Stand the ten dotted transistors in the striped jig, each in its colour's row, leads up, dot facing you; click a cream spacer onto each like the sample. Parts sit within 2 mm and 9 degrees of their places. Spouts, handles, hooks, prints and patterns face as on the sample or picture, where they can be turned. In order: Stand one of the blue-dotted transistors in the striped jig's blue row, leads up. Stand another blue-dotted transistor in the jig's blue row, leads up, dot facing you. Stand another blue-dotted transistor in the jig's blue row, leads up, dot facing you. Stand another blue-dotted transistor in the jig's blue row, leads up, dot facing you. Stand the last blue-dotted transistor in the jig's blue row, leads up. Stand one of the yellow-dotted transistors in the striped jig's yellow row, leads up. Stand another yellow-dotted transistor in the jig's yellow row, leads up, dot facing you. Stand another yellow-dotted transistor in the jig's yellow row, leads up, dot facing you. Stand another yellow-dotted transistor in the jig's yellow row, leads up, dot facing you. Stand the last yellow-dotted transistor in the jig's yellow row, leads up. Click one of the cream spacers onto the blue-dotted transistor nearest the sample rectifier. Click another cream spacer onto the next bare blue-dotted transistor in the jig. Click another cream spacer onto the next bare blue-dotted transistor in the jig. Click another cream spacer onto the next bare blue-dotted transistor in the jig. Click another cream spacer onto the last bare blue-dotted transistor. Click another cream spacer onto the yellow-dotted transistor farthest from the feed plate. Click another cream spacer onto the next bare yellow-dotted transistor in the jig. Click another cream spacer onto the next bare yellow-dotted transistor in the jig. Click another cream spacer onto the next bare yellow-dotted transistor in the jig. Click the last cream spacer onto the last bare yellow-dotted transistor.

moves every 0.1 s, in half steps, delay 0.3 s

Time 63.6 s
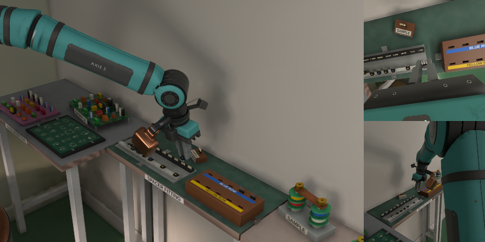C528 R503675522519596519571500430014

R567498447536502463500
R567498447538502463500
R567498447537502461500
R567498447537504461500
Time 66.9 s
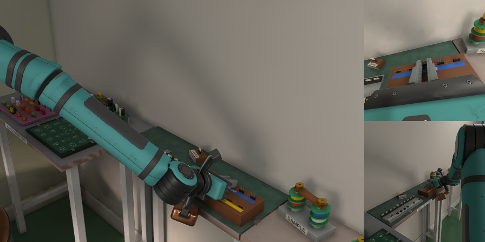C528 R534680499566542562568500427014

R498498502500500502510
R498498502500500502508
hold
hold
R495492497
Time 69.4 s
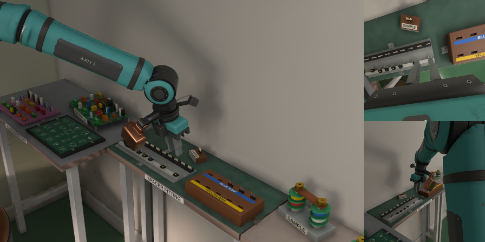C528 R493673527514598513567500426022

R440538560465500541500
R451540546468500536500
R467536530471500532500
R481524516480500524500
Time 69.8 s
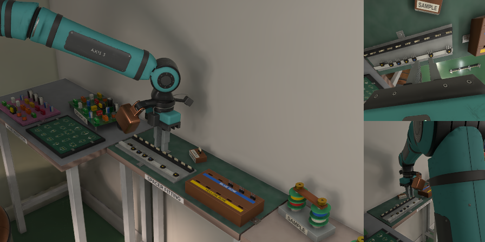C528 R482677538492599493566500425022

R491514506
hold
hold
hold
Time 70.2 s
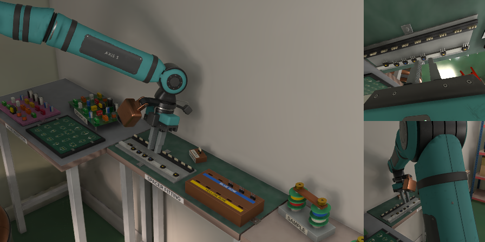C528 R477683543476595478566500425022

R498498500
hold
R498498498
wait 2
R499512496500502500500
R499526496
R499534496
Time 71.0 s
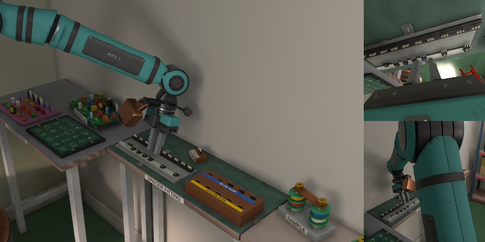C528 R477683543474594477566500425022

R500532498500502498500
R498522498
R498514498
R498508498
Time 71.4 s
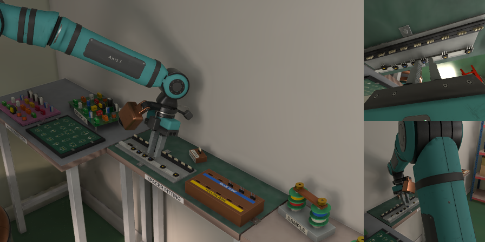C528 R477687543474594477566500425022

hold
hold
R498500498500500500488
hold
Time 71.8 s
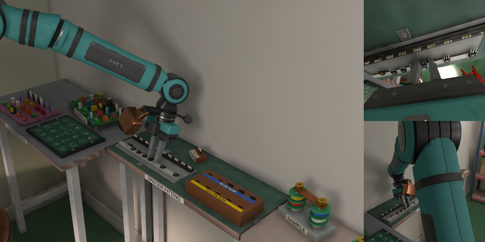C528 R477690543474594477565500424022

hold
hold
R498500498500500500496
R498500498500500500505
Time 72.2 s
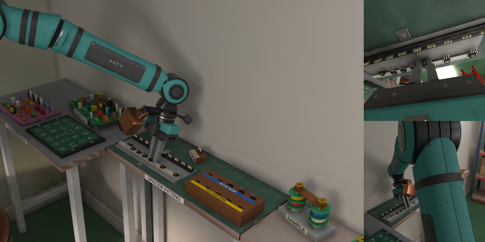C528 R477690543474594477565499424014

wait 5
R498488498
R502476498502500500500
R508456490507500493500
R521444482514500485500
R533440471522500476500
R544446463529498468500
R554456460534498463500
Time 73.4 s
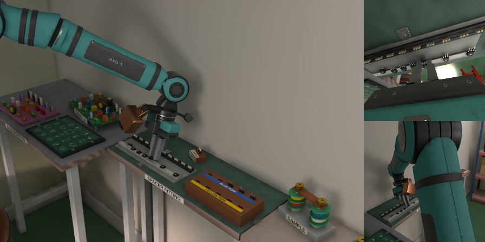C528 R477688543475594478565500424014

R557462455535498459500
R560470452535500459500
R562474450535500459500
R562480450535500459500
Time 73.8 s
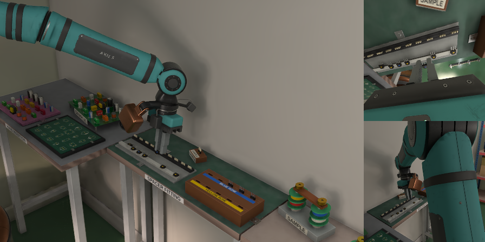C528 R484680538489599491566501425014

R562484450535500459500
R562488452535500459500
R564490452535498459500
R564494450535498459500
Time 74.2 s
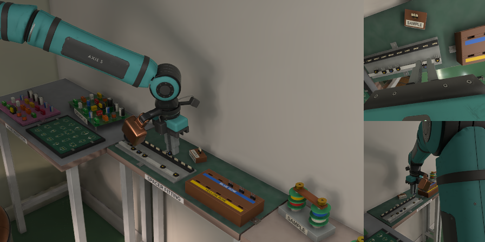C528 R494676530511599511566501425014

R564496448535500459500
R564498448535500459500
R564498450536500461500
R564498450536500461500
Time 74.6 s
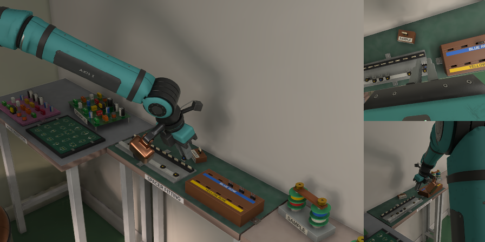C528 R504674523532590530567501426014

R564498450535500459500
R564502450535500459500
R562506452533500459500
R550510460530500464500
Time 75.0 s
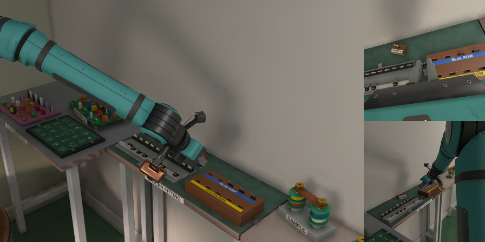C528 R514674515549574547568501427014

R534510473523502471500
R517506485515502481500
hold
R502500498503500495500
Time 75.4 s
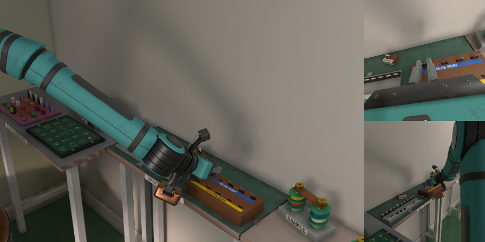C528 R524676507562552559569500427014

hold
hold
hold
R499500506
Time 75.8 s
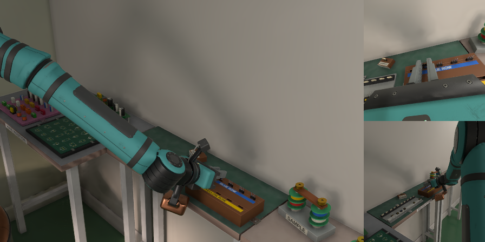C528 R527677505567543561568499427014

R498502509
R498506509500498502500
R499506506
R501506504
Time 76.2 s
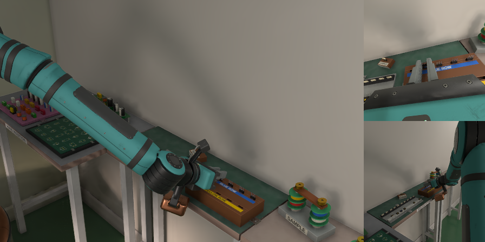C528 R527677505567542562568500427014

R501506504
R500506502
R498506502
R498508502500500500500
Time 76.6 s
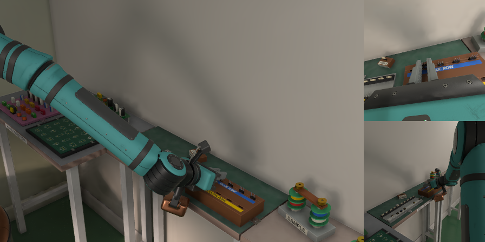C528 R527679506566543562569500427014

R498510502
hold
hold
hold
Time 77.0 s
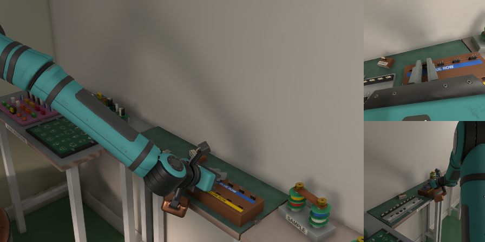C528 R527679506566542562569500427014

hold
R498498502500500500510
R498498502500500500508
R498498502
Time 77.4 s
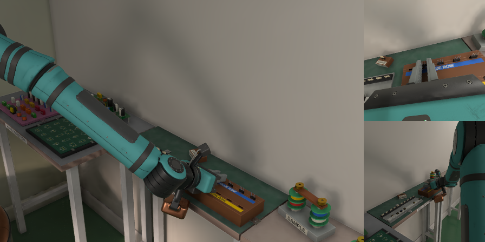C528 R527680506566542562569500427014

hold
R493494497
R488488492
R476476480496500503500
R462462468492500510500
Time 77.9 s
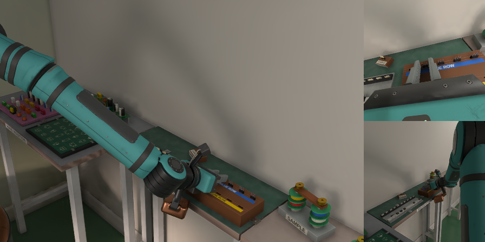C528 R527681507566542562568500427022

R447454477483502519500
R436456508475502529500
R428468542470502536500
R426480564466502539500
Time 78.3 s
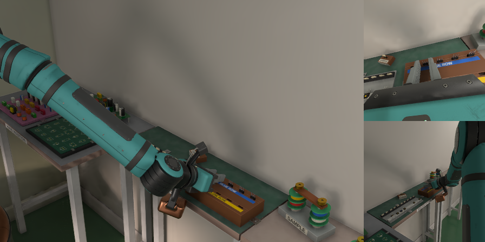C528 R524678504565544562569500427022

R424490573464502539500
R423494577464502539500
R421496578465502541500
R421496578465504541500
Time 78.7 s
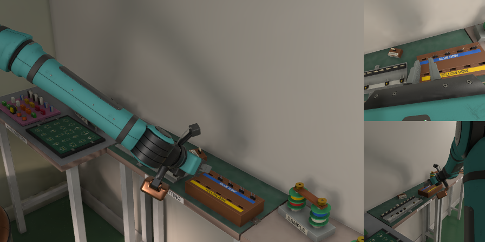C528 R514673508556563553568502426022

R420498576465504541500
R420500576465502541500
R420502576465502541500
R420506576465502541500
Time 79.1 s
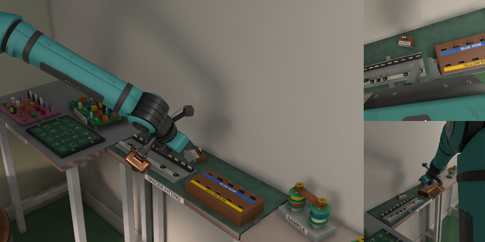C528 R501672520541583539566502425022

R420508576464502539500
R420512576464502539500
R422516575465502541500
R422520575465502541500
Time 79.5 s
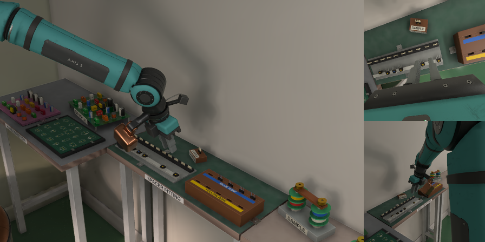C528 R489673532521596521565502424022

R428528572465502543500
R433534565465502543500
R448536550468502538500
R463532533474502533500
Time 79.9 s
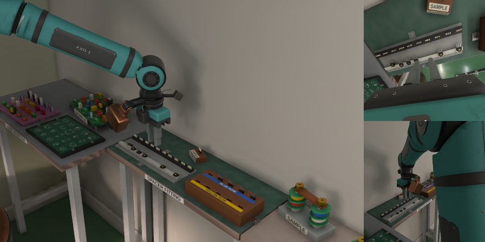C528 R477676544500600501563501422022

R479524518480502524500
hold
hold
hold
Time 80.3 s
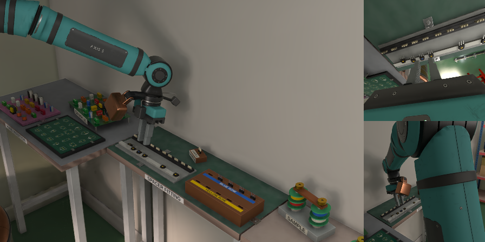C528 R468681553479596483562500422022

R498498498
hold
hold
hold
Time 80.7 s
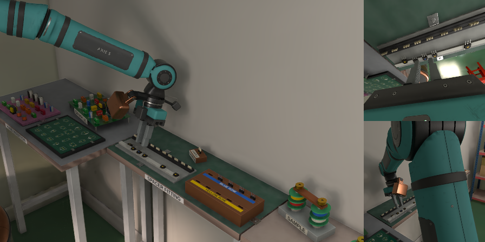C528 R467683554473594479562500421022

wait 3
R499512496500500500496
R499526494
R499534494
R499532496
R498524498
R498516498
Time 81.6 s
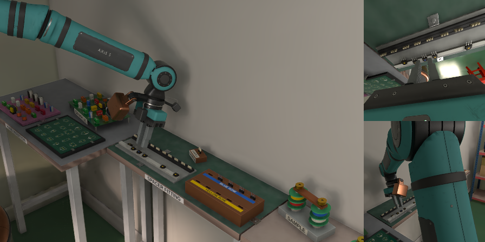C528 R467685554473594479562500421018

hold
hold
hold
R500498498502500500492
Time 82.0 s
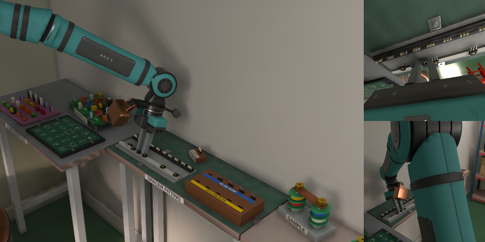C528 R467690554473594479562500421018

hold
hold
hold
R498498500500500500496
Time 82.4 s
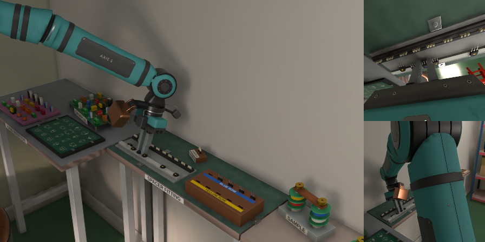C528 R467690554473594479562500421014

R498498500500500500505
hold
R498498498
hold
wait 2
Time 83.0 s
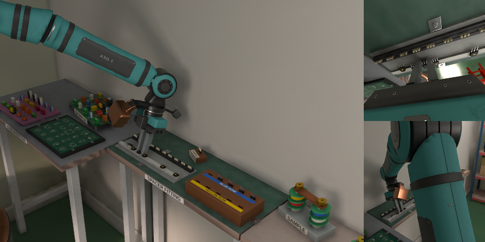C528 R467690554473594479562500421014

hold
R500488498
R501476496
R514458487507498493500
R526446477514498485500
R541446466522498474500
R551452458526498467500
R558460453532498462500
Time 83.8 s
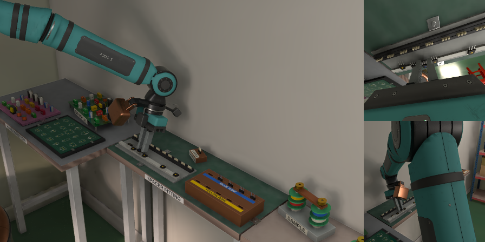C528 R467688553473594480562500421014

R564468450533498459500
R566472447535498459500
R566476447535498457500
R565480445533498459500
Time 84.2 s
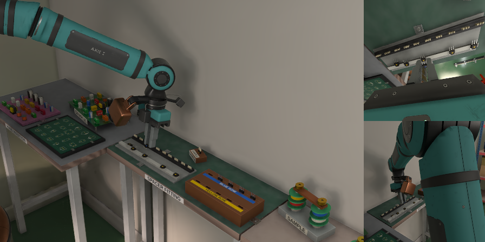C528 R475680548489599492563501422014

R567482445533498459500
R567486445535498459500
R567488445535498459500
R567490445535500457500
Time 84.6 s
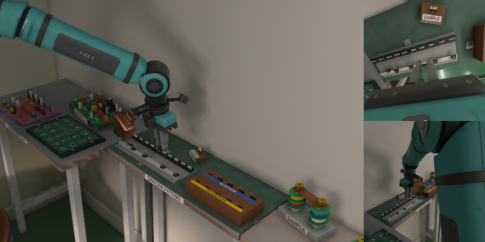C528 R486677539511599512564502424014

R567492445535500457500
R567494445533500457500
R567496445533498459500
R567498445533498459500
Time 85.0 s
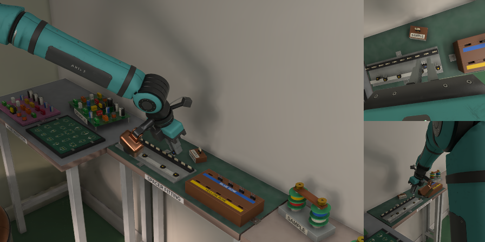C528 R497675531531590531566503425014

R567500445535498459500
R567502447535500459500
R564506450535500459500
R551508458530500464500
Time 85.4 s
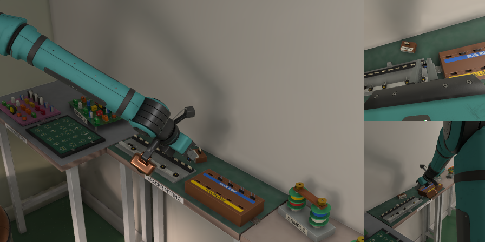C528 R507675523549574546567502426014

R535510471523500469500
R517506483514500479500
R507502493
hold
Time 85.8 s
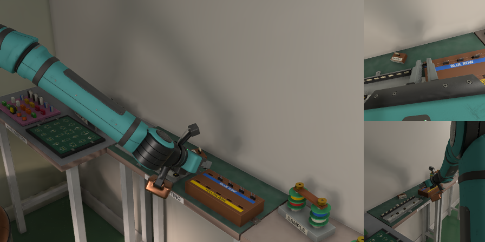C528 R518676515562552559568501427014

R500498500
hold
hold
hold
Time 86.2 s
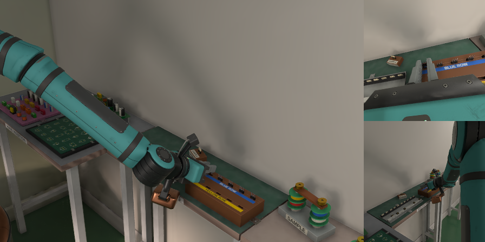C528 R520677512566542562568500427014

hold
R499498504
hold
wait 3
R496502503
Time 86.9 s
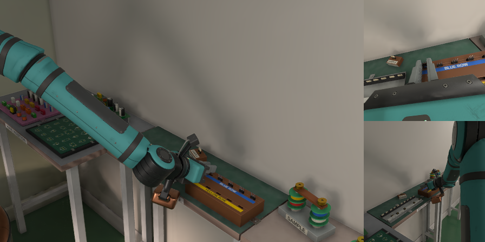C528 R520677513566542562568500427014

R496508503
R497510505
R499510504
R501508504
R500506502
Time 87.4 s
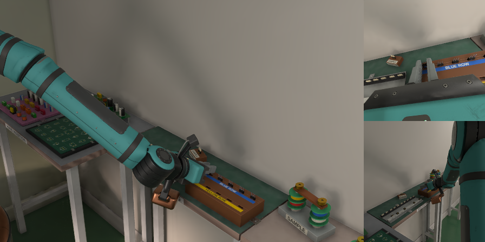C528 R520678513566542562568500427014

R500508502
R498510502
hold
hold
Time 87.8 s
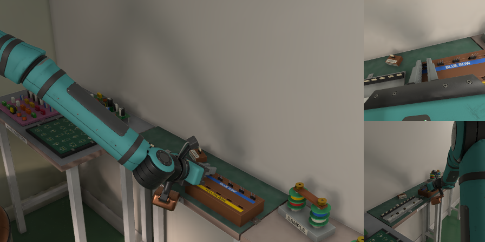C528 R520679513567542562568500427014

hold
R498498502500500502510
R498498502500500502508
hold
hold
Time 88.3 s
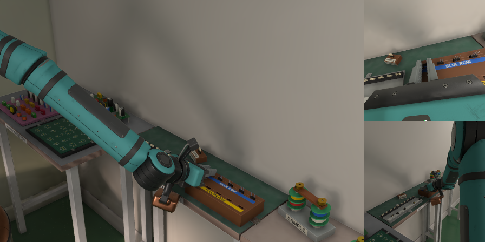C528 R520681513566542562568500427014

R495494497
R488488492
R481482483496500503500
R476476478490500510500
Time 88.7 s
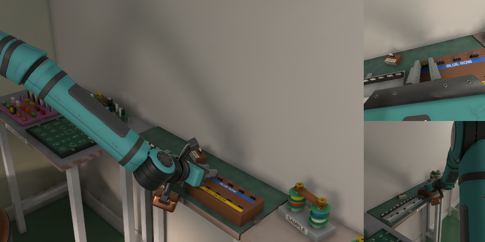C528 R520681514566543562568500427022

R473474476483498517500
R472472479474498527500
R471472485469498532500
R471470495468500534500
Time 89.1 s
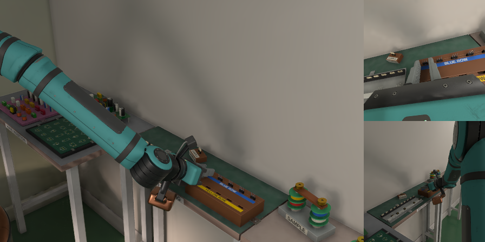C528 R518678511565546561568500427022

R469474508466500535500
R468478516466500535500
R468488524464500535500
R466492527464500535500
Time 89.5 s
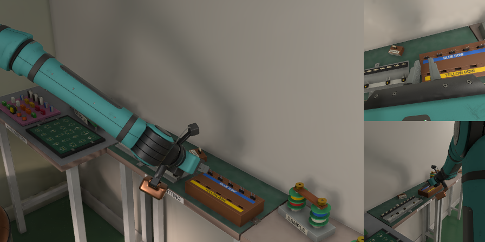C528 R513674509555565553569501428022

R465494529464500535500
R465496529466500537500
R465498529466500537500
R467500529466500537500
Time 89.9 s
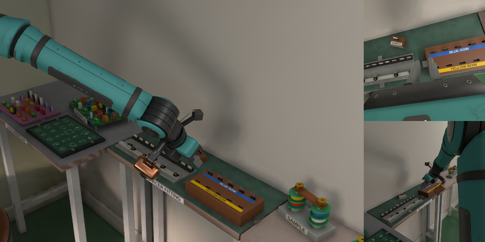C528 R508673513540583538569500428022

R467504529464500535500
R468510526464500535500
R470518524466500535500
R475524521466500537500
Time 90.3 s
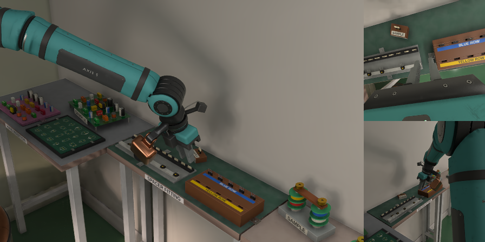C528 R503673517522595522569501428022

R479530516466500537500
R484536511466500537500
R487534508467500532500
R493532505473500527500
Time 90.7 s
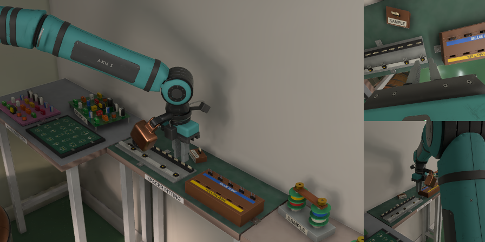C528 R498676521502600503569500428022

R494524503479500520500
R496514501488500512500
hold
hold
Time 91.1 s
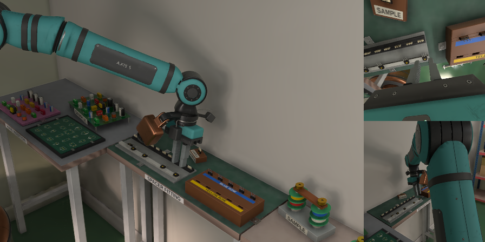C528 R497682523485598486569500428022

hold
hold
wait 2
R500496498
hold
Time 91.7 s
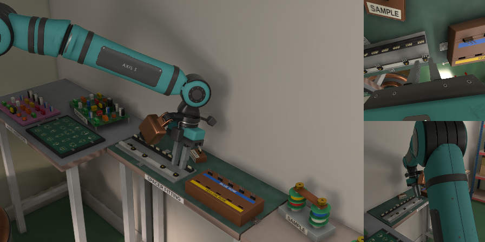C528 R496683523481597482569500428022

hold
R498498498
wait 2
R498512498500498500500
R498526498
R498534498500496500500
R498532498500498500500
R500522498
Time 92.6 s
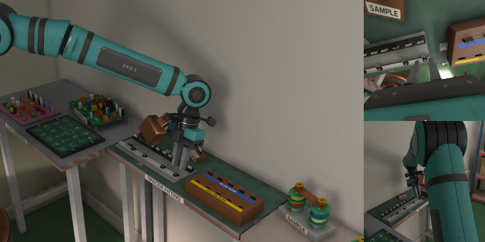C528 R496684522481597482569500428022

R500516498
hold
hold
hold
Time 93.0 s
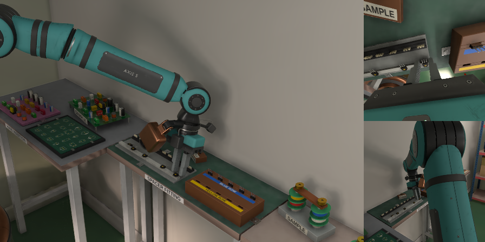C528 R496689522481597482570500429022

R498498500500500500488
hold
hold
hold
R498498498500500500496
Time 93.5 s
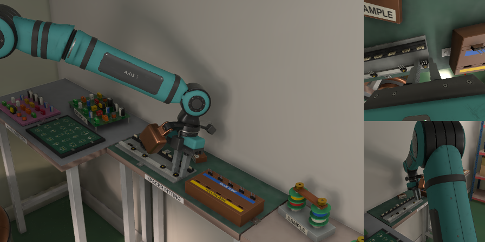C528 R496690522481597482570500429015

R498498498500500500504
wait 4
R498488500
R500474498502500498500
R501454496507500493500
R505438493514500485500
R512428486522500476500
R518428476529500470500
